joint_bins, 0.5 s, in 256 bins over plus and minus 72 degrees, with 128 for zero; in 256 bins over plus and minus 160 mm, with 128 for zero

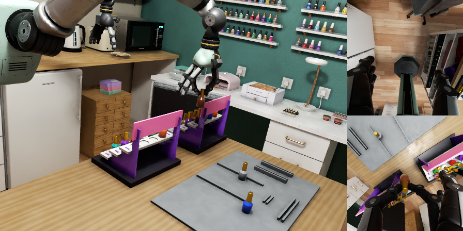R joints -13 136 -10 88 -62 45 -48, 442 -603 1127, 2 0 -100, -85 52 -2, 9, tips 0 -14 144, 23 79 144, 0 12 146, -23 80 145. L joints 135 7 -127 78 -71 49 -116, 585 80 1158, 0 0 -100, 0 -100 0, 126, tips 0 76 145, 23 -74 147, 0 -74 147, -23 -74 147. Torso joints 733. Base. Camera -437 -1116 1397, 77 54 -34, 61 -78 14

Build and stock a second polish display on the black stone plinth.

181 123 106 179 117 111 125 0 128 128 128 128 128 128 128 128 128 128 128 128 128 128 128 128 128 128 128 255 128 128 128 128 128 128 128 128 128 128 128 128 128 128 128 128
